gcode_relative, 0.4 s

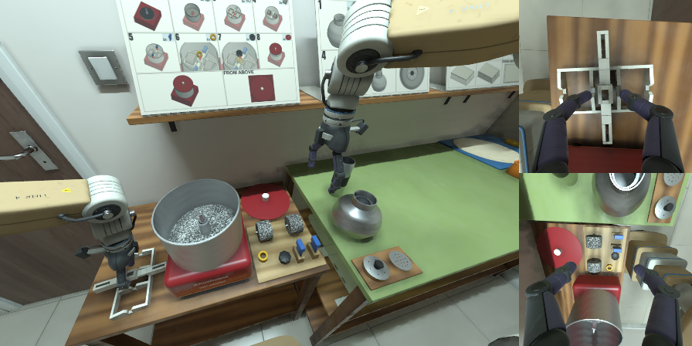R 422 -268 326, 0 0 -100, -100 -1 0, 88, tips 0 -53 146, 0 52 147. L 423 303 62, -3 24 -97, 100 10 0, 41, tips 0 29 146, 0 -29 147. Base. Head -14 38. Camera 112 -21 616, 76 -19 -62, -24 -97 0

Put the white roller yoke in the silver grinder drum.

T1 G91 G1 X0.0 Y0.0 Z0.0 A0.0 B0.0 C0.0 S88.6
T2 G91 G1 X-0.7 Y0.1 Z-8.9 A0.0 B0.0 C0.0 S41.3
